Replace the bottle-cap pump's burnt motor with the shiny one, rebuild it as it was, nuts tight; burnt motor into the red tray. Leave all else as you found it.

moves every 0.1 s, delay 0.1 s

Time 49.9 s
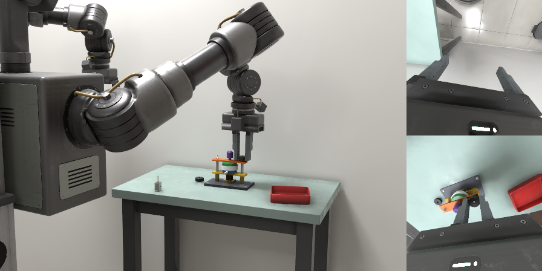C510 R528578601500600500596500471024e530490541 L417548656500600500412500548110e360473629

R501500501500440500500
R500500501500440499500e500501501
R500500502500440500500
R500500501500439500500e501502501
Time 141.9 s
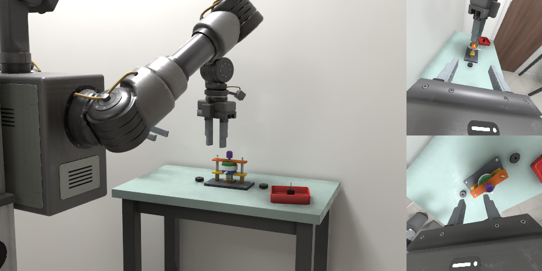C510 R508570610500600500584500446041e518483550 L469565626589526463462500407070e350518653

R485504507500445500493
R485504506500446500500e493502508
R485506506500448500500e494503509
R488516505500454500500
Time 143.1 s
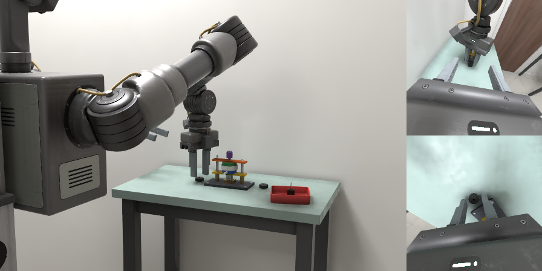C510 R498593614500600500576500565034e517496561 L469565626589526463462500407070e350518653

hold
R499503500
R499506500
R500509500
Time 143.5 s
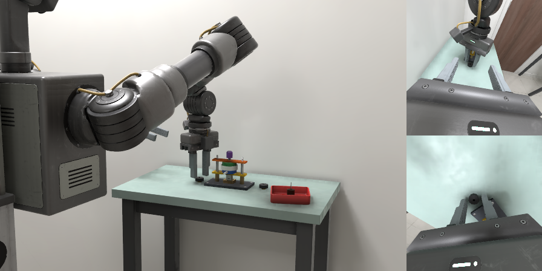C510 R498594614500600500576500565034e517497561 L469565626589526463462500407070e350518653

R500508500
R500505500
hold
hold
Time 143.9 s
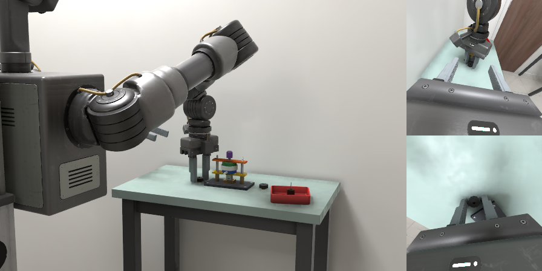C510 R498596614500600500576500565034e517499562 L469565626589526463462500407070e350518653

R500499500500500500465
hold
hold
hold
hold
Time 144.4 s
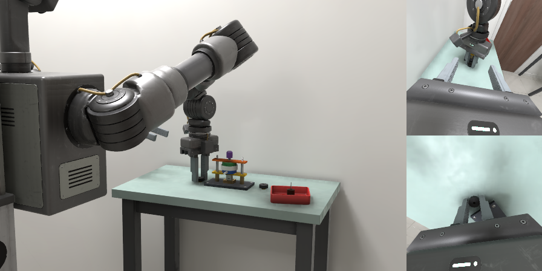C510 R498596614500600500576500565024e517499562 L469565626589526463462500407070e350518653

hold
R500495500
R500487500
R500475499500498500500
R501466498500495500500
R506463497500486500500
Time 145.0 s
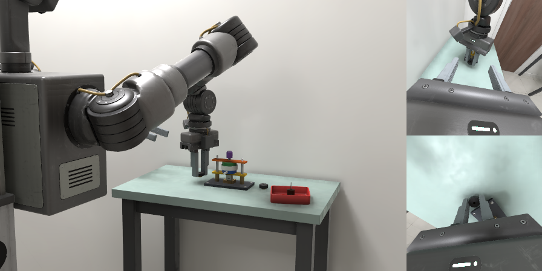C510 R498589614500600500574500567024e517493559 L469565626589526463462500407070e350518653

R510465496500475500500
R515474494500465500500e502484485
R518482493500459500500e505491487
R518487492499457500500e508496488
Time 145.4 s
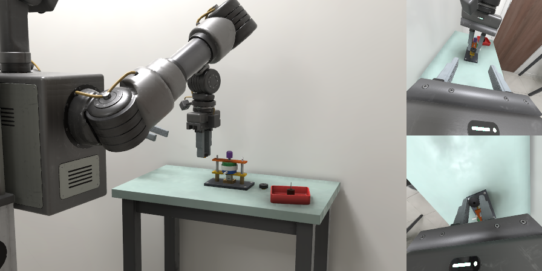C510 R503576612500600500541500591024e517485553 L469565626589526463462500407070e350518653

R517489492499458500500
R514492493499465500500
R510495496500473500500
R506502497500484500500
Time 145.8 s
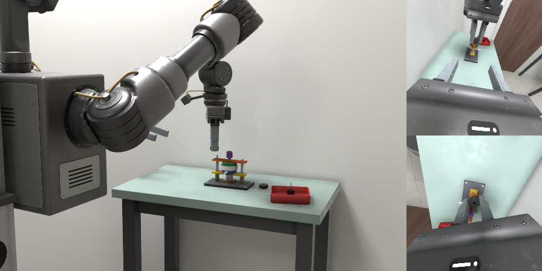C510 R510571609500600500486500599024e518483549 L469565626589526463462500407070e350518653

R503507498500493500500
R501506500
R500502500
hold
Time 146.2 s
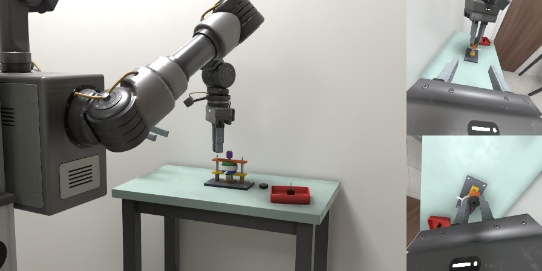C510 R511573609500600500476500597024e519483549 L469565626589526463462500407070e350518653

hold
R500504500
R500508500
R499509500
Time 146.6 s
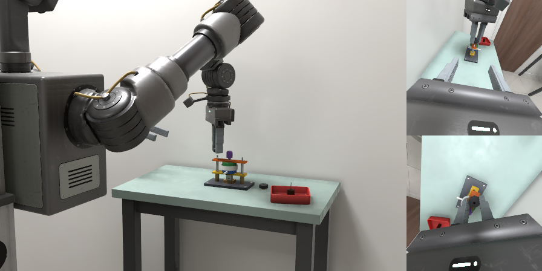C510 R511575609500600500476500597024e520484549 L469565626589526463462500407070e350518653

R499508500
hold
hold
hold
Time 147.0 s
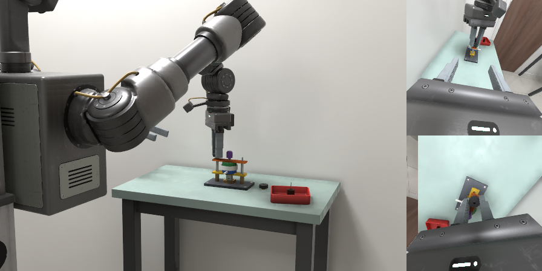C510 R511577609500600500476500597024e520485550 L469565626589526463462500407070e350518653

R500501500500504500500
R500501500500513500500
R500501500500531500500
R499501500500549500500
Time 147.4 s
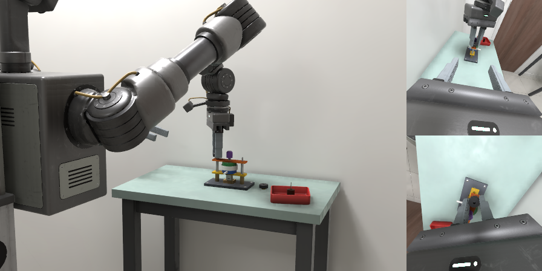C510 R511577609500600500490500599024e520486550 L469565626589526463462500407070e350518653

R499501500500558500500
R499501500500560500500
R499501500501559500500
R499501501501559500500e505509501
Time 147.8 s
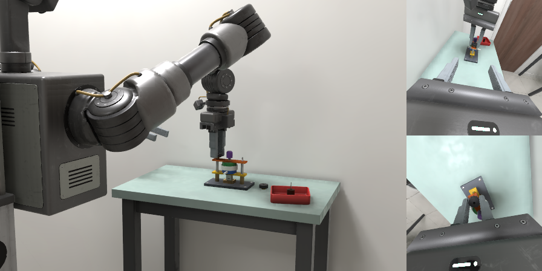C510 R511577609500600500575500567024e524491550 L469565626589526463462500407070e350518653

R499501501500559500500e500502501
R499501501500559500500e500500500
R500501501500560500500e500500500
R500501501500560500500e500500500
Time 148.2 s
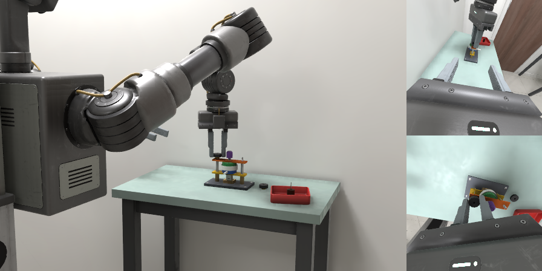C510 R511577609500600500599500485024e524492550 L469565626589526463462500407070e350518653

R500501501500560500500
R500501501500559500500e500500500
R500501501500560500500
R500501501500560500500e499498500
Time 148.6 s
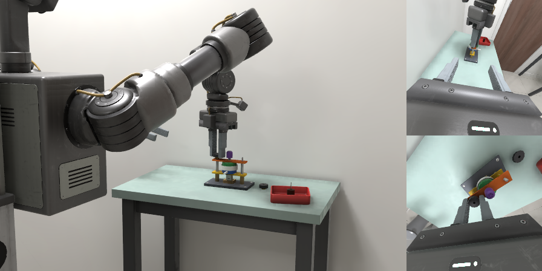C510 R511577609500600500551500414024e525493550 L469565626589526463462500407070e350518652

R500501501500559500500
R500501500500559500500e499499500
R500501500500559500500e499499499
R500501500500559500500e500500500
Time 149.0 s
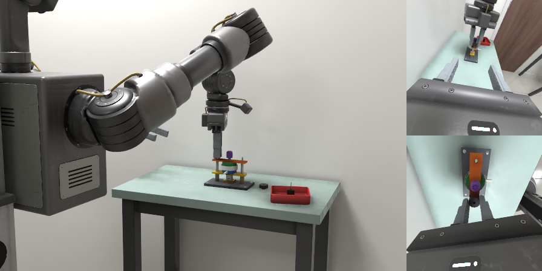C510 R511577609500600500467500406024e524492550 L469565626589526463462500407070e350518652

R500501500500560500500e500500500
R500501500500559500500
R500501500500559500500e500500500
R500501500500559500500
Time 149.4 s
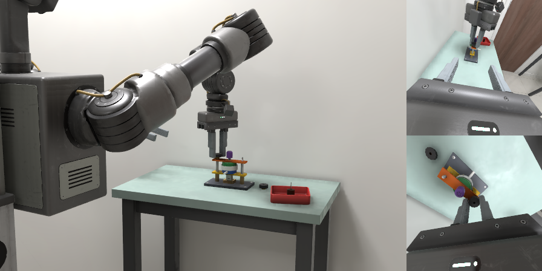C510 R511577609500600500406500466024e525492550 L469565626589526463462500407070e350518652

R500501500500559500500e499499500
R500501500500558500500e499498500
R500501500500547500500
R500501500500534500500
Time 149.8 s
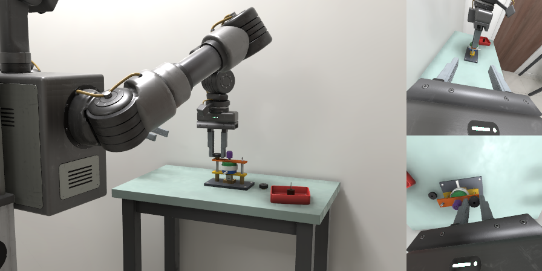C510 R511577609500600500410500544024e525493550 L469564626589526463462500407070e350518653

R500501500500518500500
hold
R500501500500501500500
hold
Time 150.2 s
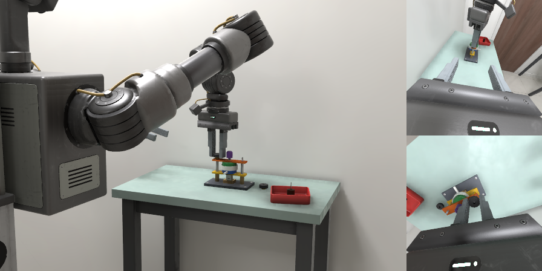C510 R511577609500600500419500559024e525494550 L469565626589526463462500407070e350518653

R500501500500499500510
R500500500500495500505
R500500501500487500500
R500500501500468500500e495493500
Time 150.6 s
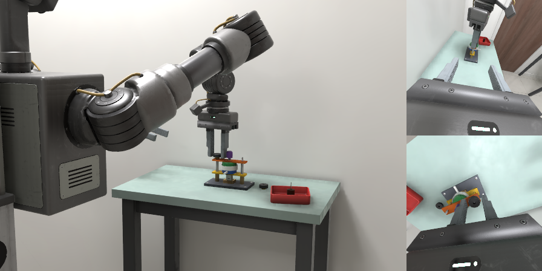C510 R511577609500600500414500551029e525493551 L469565626589526463462500407070e350518653

R500499500500450500500
R499499499500442500500
R499499500500441500500e493489499
R500500500500441500500
